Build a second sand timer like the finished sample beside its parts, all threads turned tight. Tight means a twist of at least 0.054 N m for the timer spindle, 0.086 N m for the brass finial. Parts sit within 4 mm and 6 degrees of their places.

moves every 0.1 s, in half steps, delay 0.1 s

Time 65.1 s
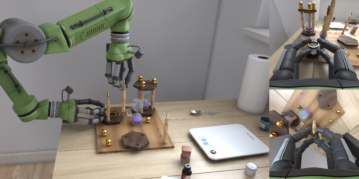C524 R485580451501600500448500415008t519489646i518513646m482504646r482494646e429533399 L469610452595516527527499404013t518515646i518485646m482485647r482515647e361560479

R486536549500472500500
R495534524500486500500
R498524506
R500514500
R502504498
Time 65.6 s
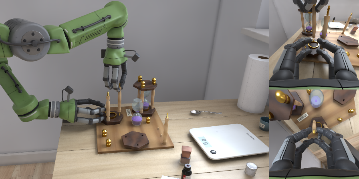C524 R482588460500600499464499407008t519489646i518513646m482504646r482494646e429534405 L469610452595517527527499404013t518515646i518485646m482485647r482515647e361560479

R502500498502500500500
hold
R502500500
hold
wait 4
R502504500
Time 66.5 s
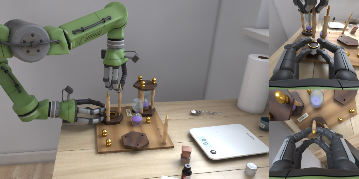C524 R482588460500600500464500407008t519489646i518513646m482504646r482494646e429534405 L469610452595516527527499404013t518515646i518485646m482485647r482515647e361560479

R502506500
R500508500
R500510500
R500512500
R502508500
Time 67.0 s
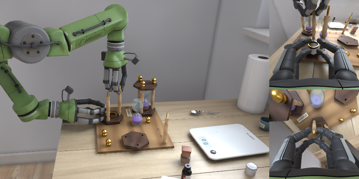C524 R482590460500600500464500407008t519489646i518513646m482504646r482494646e429535405 L469610452595516527527499404013t518515646i518485646m482485647r482515647e361560479

R502506498
R502504498
Lm500497501
hold
hold
R502500504500524500500
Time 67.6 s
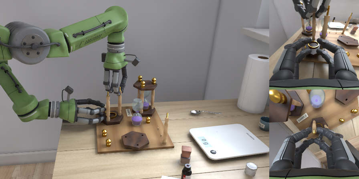C524 R482591460500600500464500407008t519489646i518513646m482504646r482494646e429535405 L469610452595516527527499404013t518515646i518485646m482485646r482515647e361560479

R504500506500552500500 Lm500497502
R508500510500582500500
R512500512500604500500
R516500509500614500500 Lr500502500
R518500505500616500500
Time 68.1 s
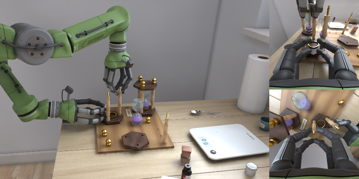C524 R484591462500600500414500450008t519489646i518513646m482504646r482494646e431537407 L469610453595516527527499404013t518515646i518485646m482485647r482515647e361560479

R520500501500616500500
R520500497500616500500
R518500493500616500500 Lm500497501
R516500489500616500500
R514500486500616500500 Lr500501501
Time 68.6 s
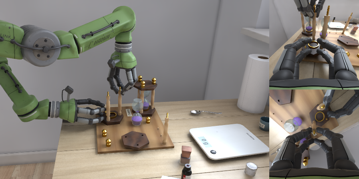C524 R489591462500600500415500552008t519489646i518513646m482504646r482494646e434538409 L469610453595516527527499404013t518515646i518485646m482485647r482516646e361560479

R511500484500614500500
R507500482500616500500
R503500480500616500500
R499500480500616500500 Lm500497501
R495500482500616500500
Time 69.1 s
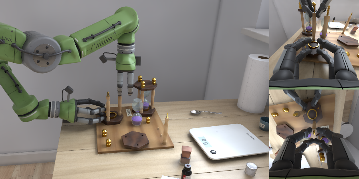C524 R491591457500600500506500600008t518489646i518513646m482504646r482494646e435542407 L469610452595517527527499404013t518515646i518485646m482485647r482515647e361560479

R491500484500616500500 Lr500501500
R488500486500612500500
R488500490500592500500
R492502494500566500500t500509496i500488496m500488494r500511495
R494500496500538502500t500503499i500496499m500496499r500504499
